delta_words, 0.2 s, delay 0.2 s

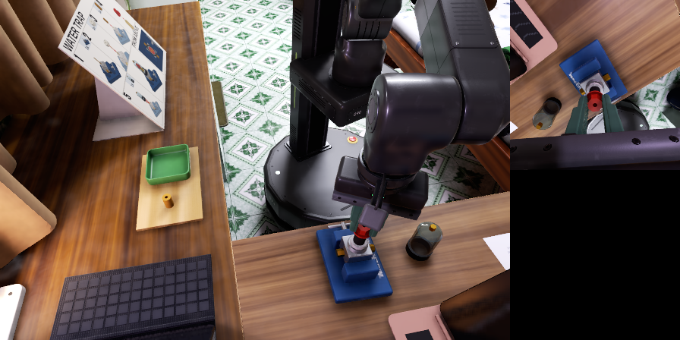R 144 451 273, 0 100 0, -94 0 34, 18. Camera 1335, -5 75 66, 100 6 0

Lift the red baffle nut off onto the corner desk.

R right 0 cw 1 open 13
